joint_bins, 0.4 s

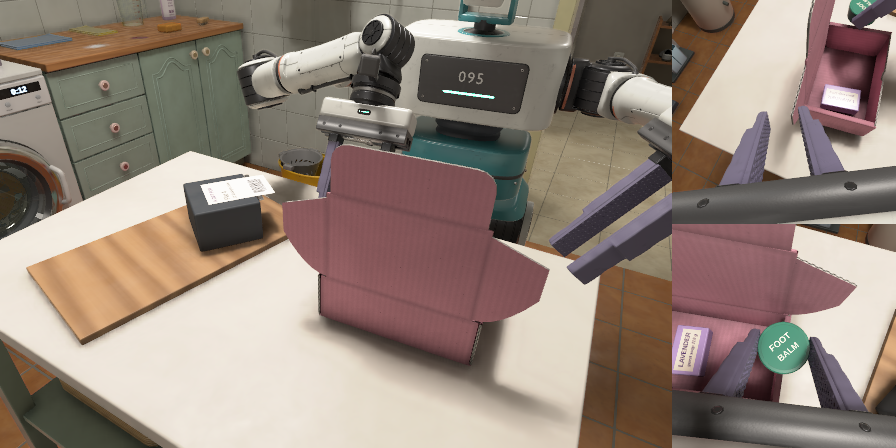R joints 90 24 -68 98 -121 99 65, 581 -87 127, 57 0 -82, 0 -100 1, 57. L joints 94 30 -53 48 -84 94 -44, 649 192 201, 25 -59 -77, -92 -40 0, 35. Torso joints 196. Base. Camera 1088 117 469, -78 -33 -53, -40 92 2

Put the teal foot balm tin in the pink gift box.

129 99 121 114 120 127 140 105 128 128 128 128 128 128 128 69 128 128 128 128
